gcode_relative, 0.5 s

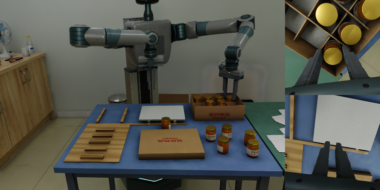R 464 -197 186, -1 0 -100, 48 88 -1, 14. L 575 251 72, 0 0 -100, -96 -28 0, 47. Base. Camera 1588 -747 603, -86 38 -35, 42 91 -5

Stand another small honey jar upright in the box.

T1 G91 G1 X43.9 Y0.5 Z-23.1 A-0.1 B0.1 C-4.7 S33.0
T2 G91 G1 X-0.5 Y4.8 Z55.1
